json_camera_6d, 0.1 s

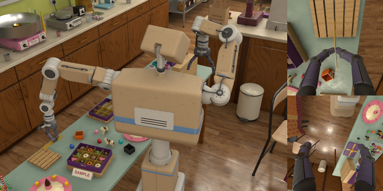R 333 -153 1823, 3 85 53, -95 -14 27, 126, tips 0 -74 146, 0 74 147. L -541 269 1878, 3 90 44, -85 -21 48, 0, tips 0 8 145, 0 -6 146. Base. Camera 1298, -3 -84 -54
{"right": {"position": [0.333, -0.153, 1.823], "rotation": [-0.297, 0.516, -0.803, -0.954, -0.136, 0.266], "gripper": 0.126, "thumb": [0.000, -0.074, 0.146], "index": [0.000, 0.074, 0.147]}, "left": {"position": [-0.541, 0.269, 1.878], "rotation": [-0.520, 0.392, -0.759, -0.854, -0.211, 0.476], "gripper": 0.000, "thumb": [0.000, 0.008, 0.145], "index": [0.000, -0.006, 0.146]}, "base": [0.000, 0.000, 0.000]}

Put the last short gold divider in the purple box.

{"right": {"position": [0.334, -0.152, 1.823], "rotation": [-0.297, 0.517, -0.803, -0.954, -0.137, 0.265], "gripper": 0.126, "thumb": [0.000, -0.074, 0.146], "index": [0.000, 0.074, 0.147]}, "left": {"position": [-0.527, 0.222, 1.895], "rotation": [-0.521, 0.392, -0.758, -0.853, -0.207, 0.479], "gripper": 0.000, "thumb": [0.000, -0.002, 0.140], "index": [0.000, 0.009, 0.138]}, "base": [0.000, 0.000, 0.000]}
